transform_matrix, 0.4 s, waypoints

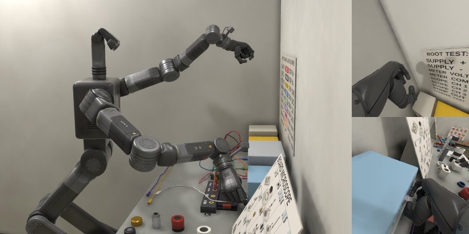R 565 -449 786, 43 -10 -90, -23 -97 0, 5, tips 19 33 106, 21 60 108, 6 45 63, -10 43 55, -22 42 50. L 724 58 1258, 42 -15 -90, -82 -49 -30, 9, tips 17 -30 107, 18 -64 108, 7 -44 74, -10 -40 66, -21 -39 59. Base. Camera 280 -1491 1339, 5 98 -21, 100 -6 -5
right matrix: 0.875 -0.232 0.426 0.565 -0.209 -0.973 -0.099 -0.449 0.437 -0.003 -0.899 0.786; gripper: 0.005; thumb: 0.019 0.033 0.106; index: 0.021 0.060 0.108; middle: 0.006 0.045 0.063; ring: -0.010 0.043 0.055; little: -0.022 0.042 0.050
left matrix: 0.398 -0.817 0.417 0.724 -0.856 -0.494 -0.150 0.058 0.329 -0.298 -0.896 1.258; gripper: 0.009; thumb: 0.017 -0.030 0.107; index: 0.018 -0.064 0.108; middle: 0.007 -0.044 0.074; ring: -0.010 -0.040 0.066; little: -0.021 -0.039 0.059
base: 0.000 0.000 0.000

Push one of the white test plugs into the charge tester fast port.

right matrix: 0.878 -0.225 0.423 0.564 -0.204 -0.974 -0.095 -0.448 0.433 -0.003 -0.901 0.784; gripper: 0.007; thumb: 0.018 0.031 0.107; index: 0.020 0.063 0.108; ring: -0.010 0.044 0.055
left matrix: 0.398 -0.817 0.417 0.724 -0.856 -0.494 -0.151 0.057 0.329 -0.297 -0.896 1.258; index: 0.018 -0.063 0.107; middle: 0.007 -0.044 0.073
